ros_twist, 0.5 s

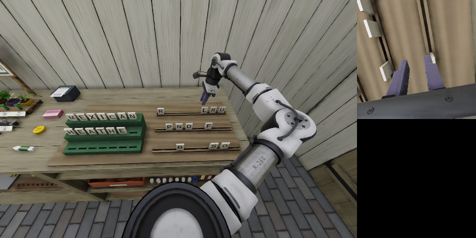R 788 -158 150, -1 20 -98, 100 1 -1, 26. Base. Camera 249 -3 597, 67 -2 -74, -3 -100 0

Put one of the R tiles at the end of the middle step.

twist: {linear: {x: 0.055, y: -0.148, z: -0.084}, angular: {x: -0.01, y: -0.01, z: 0.00}}
gripper: {position: 0.026}
cmd_vel: {linear: {x: 0.000, y: 0.000}, angular: {z: 0.000}}
